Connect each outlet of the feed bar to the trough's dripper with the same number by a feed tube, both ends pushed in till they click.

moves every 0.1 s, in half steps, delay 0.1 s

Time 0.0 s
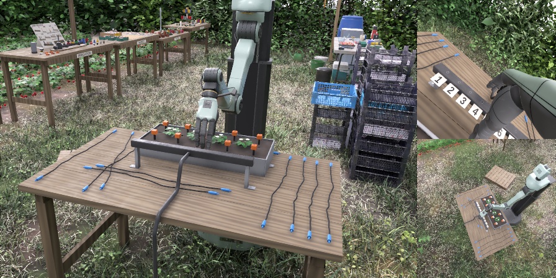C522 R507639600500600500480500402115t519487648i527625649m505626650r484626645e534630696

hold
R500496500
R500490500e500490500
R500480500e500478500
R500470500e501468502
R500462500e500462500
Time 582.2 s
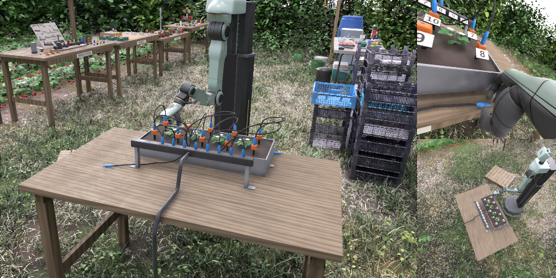C522 R455681716503599484417494445009t522536629i524575630m508552590r487549579e515656815

R499524492i500503501
R497516492t500501500i500500501
R497510492t500505500i500496501
R499506492504496499500i501495500
Ri501495500
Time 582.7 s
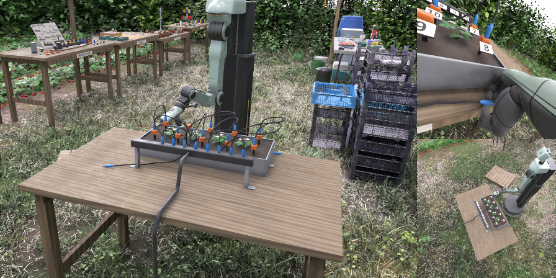C522 R456685715503599484417493445005t522538629i524572631m508552590r487549579e516656817

Ri500495500
Rt501497500i500499500
Rt501500499i501498498m500500499
R499504498t501504498i501496497m500499496r500500497
Rt501507497i501495497
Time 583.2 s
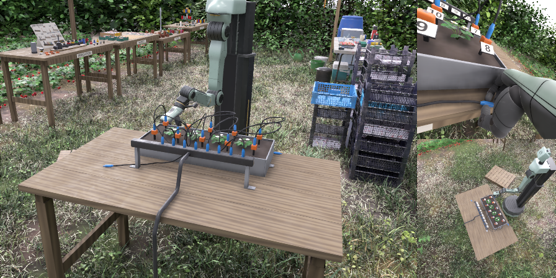C522 R456685715503599485417494444002t522538628i525567630m508552589r487549579e516656816

Rm500500496r500500496
Rt501507498i501495498m500500496r500500497
Rm500500496r500500497
Ri501494498m500500496r500500497
R497500499t500508498m500500496r500501497
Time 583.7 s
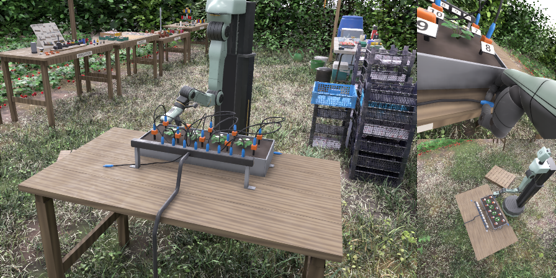C522 R456685715504599485417494444000t523540628i525566630m508552582r487549573e515656816

R497494499i501493497m500500496r500501497
R497488499t501509497i502492497m500500497r500501497
R494482500t501508497i501493497m500501498r500501497
R486476503t501509496i501492496m500501498
R468474507m500502498r500502498
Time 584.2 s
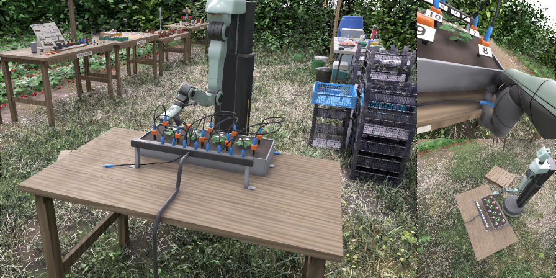C522 R455682715503599485417494444000t522541629i525565631m508553577r487550568e515656815

R449478512t501507497i501495497
R427480509t501508497i501494497
R415482506i502493496
R429478504502498499500t501509496i502492495
R446476502505494496500
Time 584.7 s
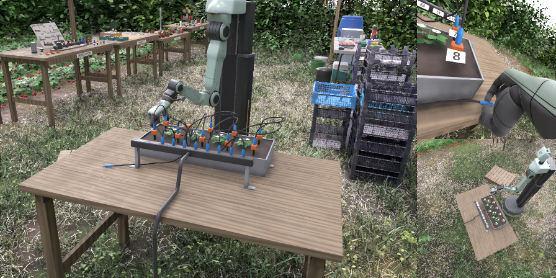C522 R437676717504599485418495443000t522541629i525566631m508554575r487552567e509655809

R440480498505488496500t501510496i501491495
R423486498505484496500
R408492497506480498500
R399494497504476501500
R396496499501476502500
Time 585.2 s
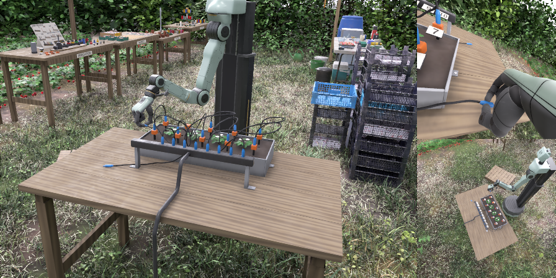C522 R417672717509599492427501431000t522541629i525566631m508554575r487552567e492650798

R394498499499476504500
R394502499500478506500
R394508501499478509500
R399516504499480509500
R406520505499482509500
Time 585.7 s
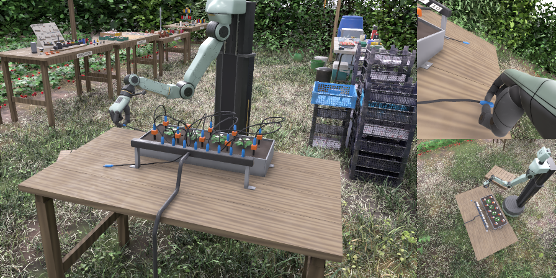C522 R390673717507600494443499418000t522541629i525566631m508554575r487552567e469639791

R413520505500482511500
R422520506500484511500
R432520507499486509500
R443520505501488508500
R455520505500492506500
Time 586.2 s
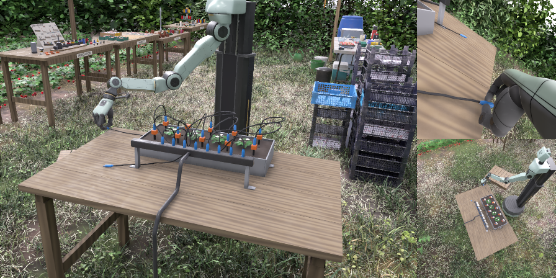C522 R364679719501600495459496409000t522541629i525566631m508554575r487552567e451624788

R468520505499496504500
R482514504
hold
R500500500501500502500t501508497i501493497
Rt501505498i501495498
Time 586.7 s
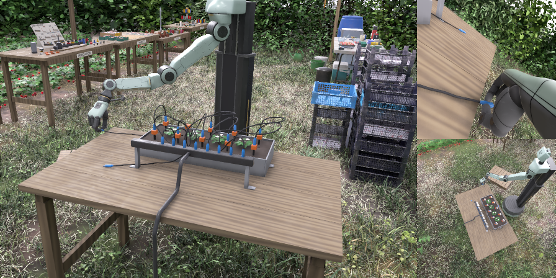C522 R358682720499600495462495408000t522541629i525566631m508554575r487552567e443616787

Rm500500501r500500501
R498510501r500499501
R495520504t500505498
R495518504m500499501r500499501
R497510503
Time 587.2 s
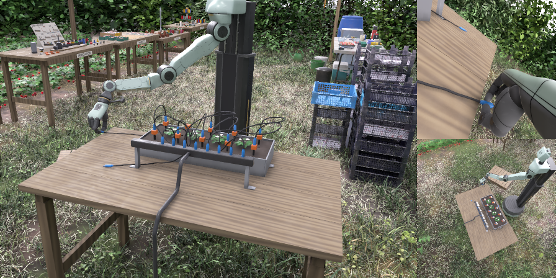C522 R357685720498600495462495407000t523541629i525566631m508554576r487551568e443615787

R499510503i500495497m500500501r500500501
R500510500t500504498m500500501
R500510500
R500510500
R502510499t501505498i501495497
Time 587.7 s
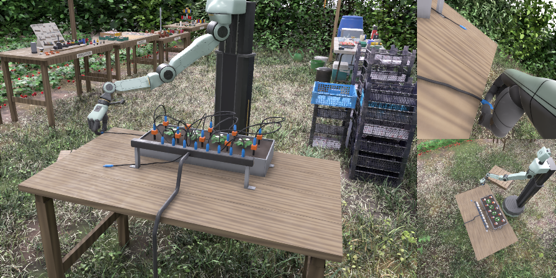C522 R357687721498600495462495407000t522541628i525566631m508553578r487551569e442613787

R501510497t501506499i501494497
Rt501507498m500500499r500500499
Ri502493496
R502504499t501508498i502492496m500501498
Ri501491495r500501499
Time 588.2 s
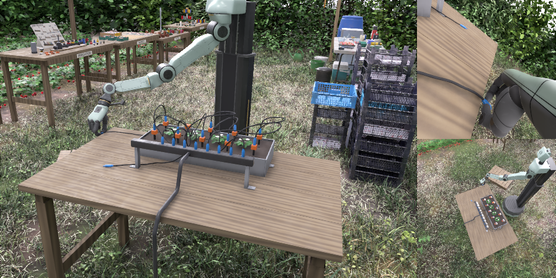C522 R357688720498600495462495407000t522541628i525566631m508553577r487551568e441613787

Ri501491495
hold
hold
R501506497
R501508497t502514494i502486491m500499502r500499501
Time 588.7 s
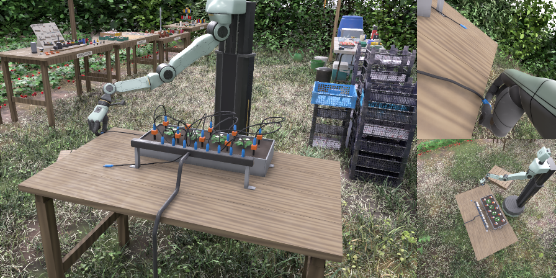C522 R357688720498600495462495408000t522541628i525566631m508554576r487552567e442613787

R500510500t503521489i504479485
R502512499t504523487i503476482m500500501
R502512499t505522488m500500499
Rt507522489r500501499
R501512502m500500499
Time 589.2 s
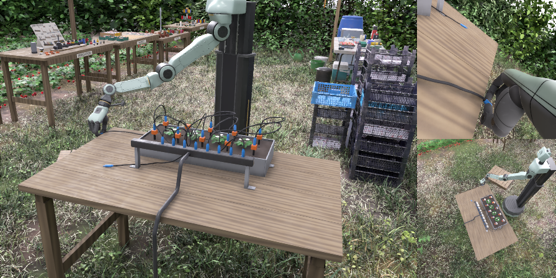C522 R357689720498600495462495408000t519543627i525566631m508554577r487551568e441612787

R501510502500500500500
R494500502
R487488505
R487468505
R492450503t507520490i505477483
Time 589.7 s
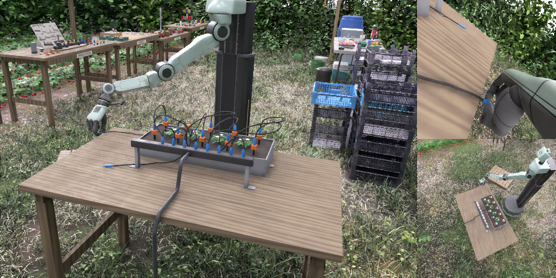C522 R356687721498600495462495408000t520543627i525566631m508554576r487552567e440611787

R506436498t506516493i504481487m500501498r499500499
R517430494t506512496i503484490r499501498
R522424490t505514495i504483489r500500499
R524416489t505517492i505481487
R526410491t504520490i505479485m500500501r500500501
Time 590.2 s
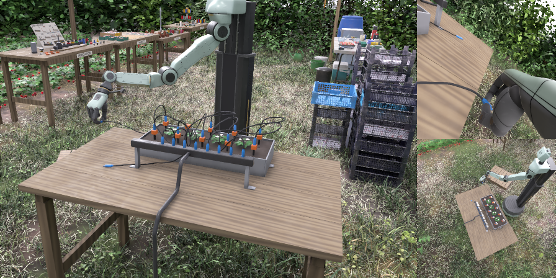C522 R358671720497600495462494408000t523542629i525566631m508555574r486552566e444617788

R526408491t504522488i506478483r500500501
R526408489t504524487i506477482
R526406489
R526406489
R524406489
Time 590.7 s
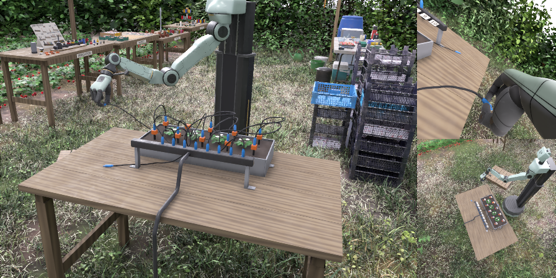C522 R366643717497600495462494408000t523542628i525566631m508555575r486552567e446618786

R523406488
R522406484
R519406483
R517406481t503522489i505477483
R516408479t503519490i505479485
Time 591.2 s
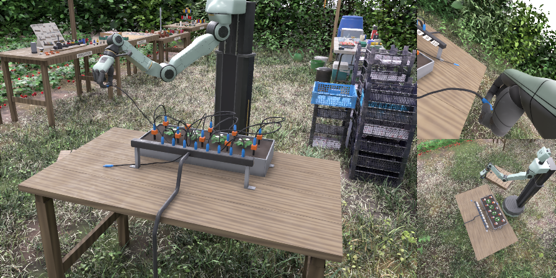C522 R372617713498600495462494408000t523542628i525566631m508555575r486552567e443611781

R513406476t503515493i504483488m500500499r500500499
R513406476t502511496i503486491
R511408477t502510496i503487491
R511408477
R513408476
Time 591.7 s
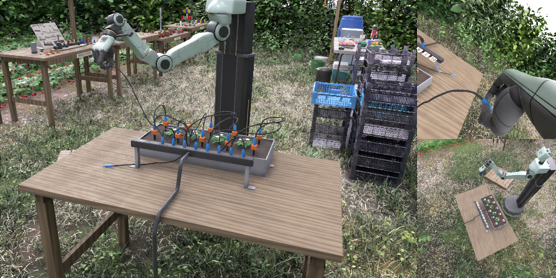C522 R375591707498600495462495408000t523542629i525566631m508555574r486552566e438596773

R513408476
R513408476t501511496i503487492m500500501r500500501
R513406476
R514406478
R512408479
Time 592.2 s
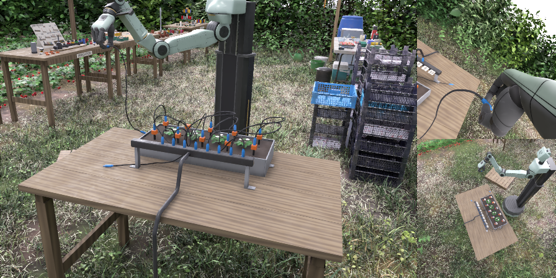C522 R379567701498600495462495407000t523541629i525566631m508555575r486552567e434575766

R513408476
R510426481
R506462492
hold
Ri503487491
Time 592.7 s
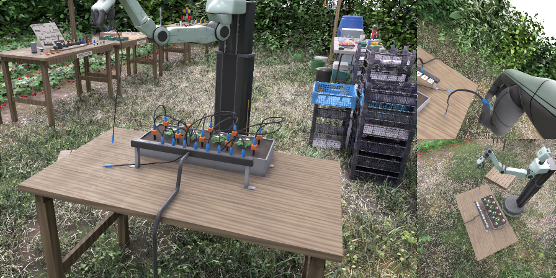C522 R382547696498600495462495408000t523541629i525566631m508555575r486552567e435556761

hold
hold
hold
hold
hold
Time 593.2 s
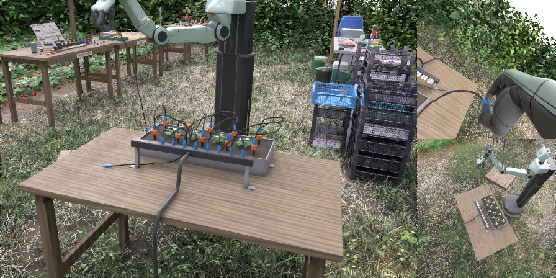C522 R381547696498600495462495408000t523541629i525566631m508555575r486552567e435557761

hold
hold
hold
hold
hold
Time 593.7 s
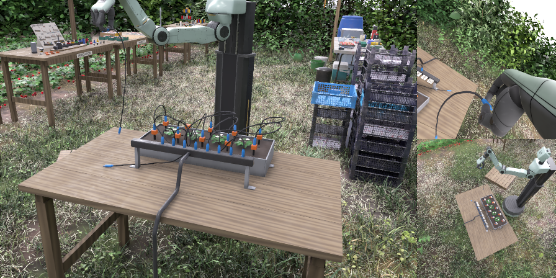C522 R381547696498600495462495408000t523541629i525566631m508555575r486552567e435557761

hold
hold
hold
hold
hold
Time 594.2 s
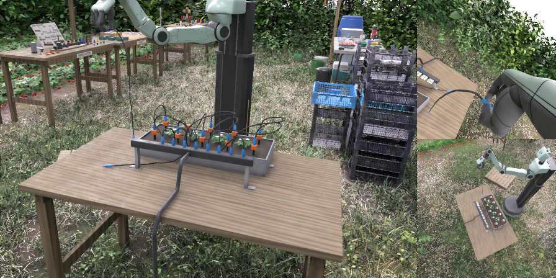C522 R381547696498600495462495408000t523541629i525566631m508555575r486552567e435557761

hold
hold
hold
hold
R502502499
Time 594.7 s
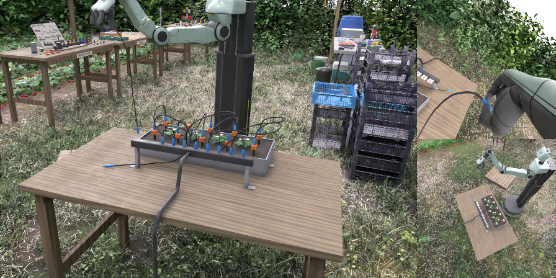C522 R381547696498600495462495408000t523541629i525566631m508555575r486552567e435557761

R509520495499504496500
R515540488495510491500
R516562486493512487500
R519578487493514486500
R528590488492516484500
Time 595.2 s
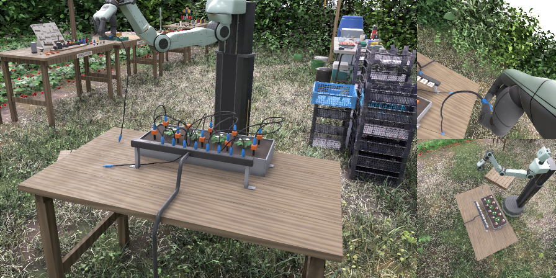C522 R385558694504599491455494411000t523541629i525566631m508555575r486552567e436566761

R536592487491516482500
R551588488489516481500
R566582489489516481500
R579572489490516482500t500512495i503486490
R588562490490514482500t501514493i504484488
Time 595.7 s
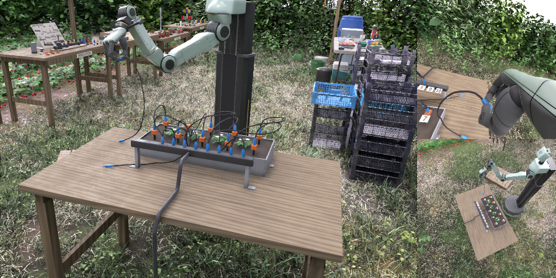C522 R400582690519596479440494420000t523541629i525566631m508555575r486552567e444594763

R593554493490514482500t502517492i504482487
R597546493488514483500t502519491i504480485
R598542495488512483500t503521489i505478483
R598540495487512481500t503523487i505476481
R600542495485512482500t503523488i505476481
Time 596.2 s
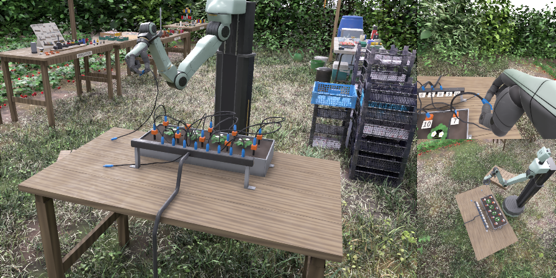C522 R424594688528590466430495429000t522542629i525566631m508555575r486552567e460618765

R598548495484512484500
R594554497484512484500t504521490i505477483
R592558497483514483500t504516493i504481486m500500499r500500499
R585562500483514483500t503512496i503484489m500500498r500501498
R578568500481514483500t503509497i503487491m500500499r500500499
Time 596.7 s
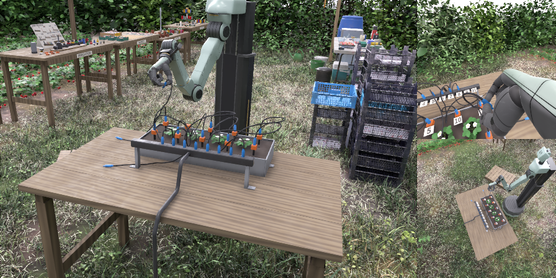C522 R454610686536576446419496441000t521542628i525565631m508555575r486552566e482638775

R570572501481514483500
R560574502482514485500m500500501r500500501
R551574501480512486500
R547576500480510486500t502512495i503486490m500500501
R539572501482508485500r500499501
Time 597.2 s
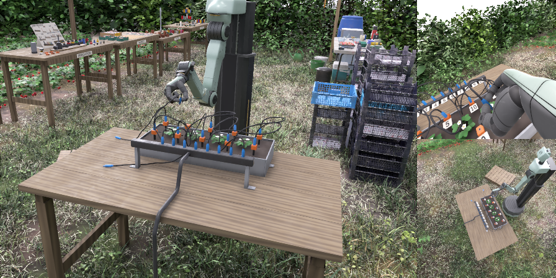C522 R471629685538560429412499452000t522541629i525565631m508555575r486553566e505653798

R530566502483504487500t502515494i504484489
R520556502486502490500t502514494i503485489
R511546500492502494500i503484489
R504530501497502497500t501511496i503487492
hold
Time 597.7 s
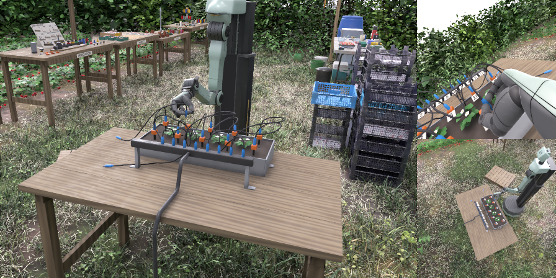C522 R477643685540548422411502455000t523541629i525565631m508555575r486552567e515656815

Rt501514494i503485490
Rt502516492i504483488
Rt502519490i504481485
R500500500t503521489i505479484
Rt503523488i505477482
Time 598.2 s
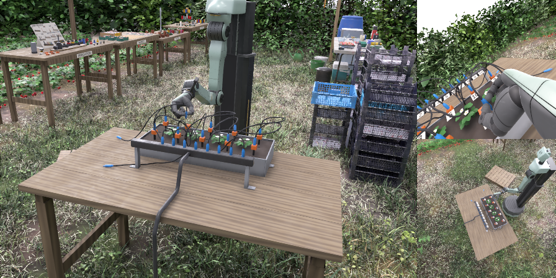C522 R478645686540547421410502456000t522542629i525565631m508555575r486552567e516656816

hold
hold
hold
hold
hold
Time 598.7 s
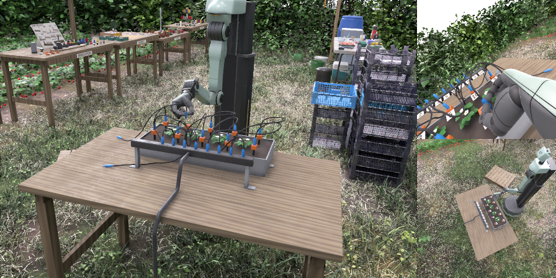C522 R478645686540547421410502456000t522542629i525565631m508555575r486552567e516656816

hold
hold
R505498479493500498500
R511498458488500496500
R514506450488500496500
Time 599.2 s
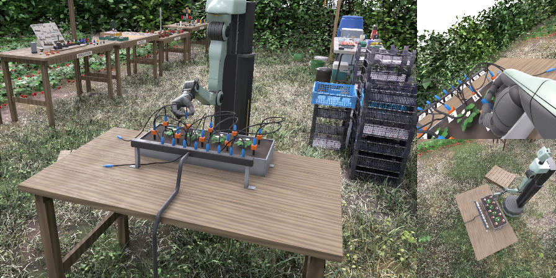C522 R478644682541544420410502456000t522542629i525565631m508555575r486552567e516656816

R512512456488500496500
R508512474
R502508493
R500504500t503521489i505478483
Rt502517492i504481486m500500499r500501499
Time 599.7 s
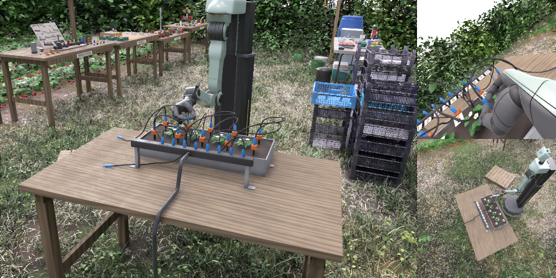C522 R481647674542538417410501455000t522542629i525565631m508555575r486552567e514656812

Rt502513495i503484489m500500498r500501498
Rt502510496i503487491m500500499
Rm500500501r500500501
Rr500500501
hold
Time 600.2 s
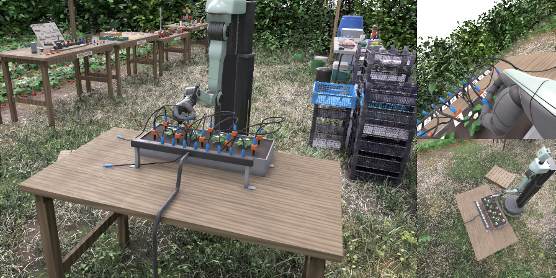C522 R481647674542538417410501455000t522541629i525565631m508555574r486552566e514656812

hold
hold
hold
R498504501
R499510503
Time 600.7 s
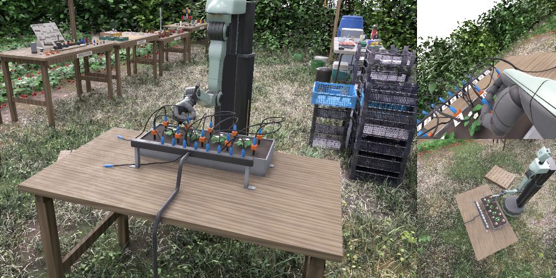C522 R481647674542538417410501455000t523541629i525565631m508555575r486552567e514656812

R501512502
R502510499
R502506499
Rt501513495i503485490m500499501r500499501
Rt501516493i504483488
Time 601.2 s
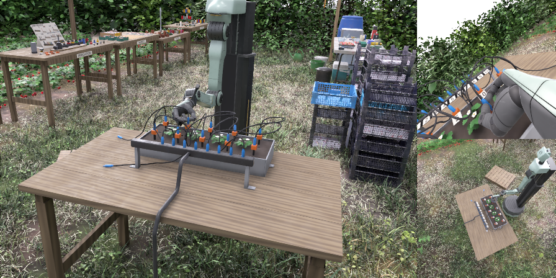C522 R481649675542537417410501456000t523541629i525565631m508555575r486552567e515656813

Rt501518491i504481486
Rt502521490i504479485
R500506500t503524487i506476481
R501508502t503525487
R499512503
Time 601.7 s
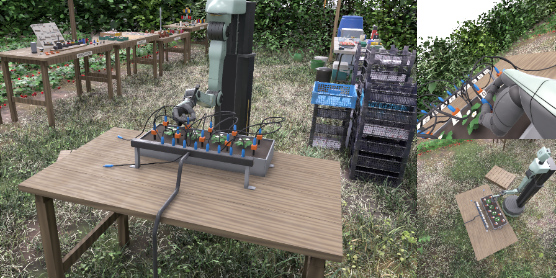C522 R481649675541537417410501456000t523542629i525565631m508554576r486551568e515656813

R499516503
R501518504
R503522503
R503524501
R503528503
